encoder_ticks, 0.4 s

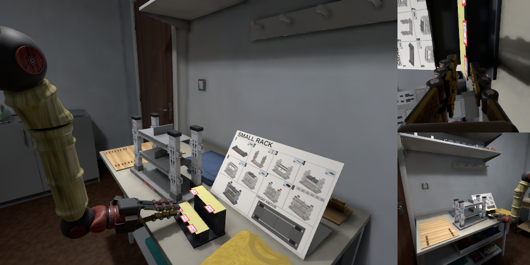R joints -41 53 63 60 -133 74 -93, 634 262 60, 97 -10 -22, -22 2 -98, 19. Torso joints 419. Base. Camera 370 -264 514, 56 78 -29, 82 -58 1
1585,2647,2761,2732,537,2894,987,19,419,0,0,2048

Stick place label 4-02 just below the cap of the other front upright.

1585,2646,2775,2710,541,2897,980,0,418,0,0,2048
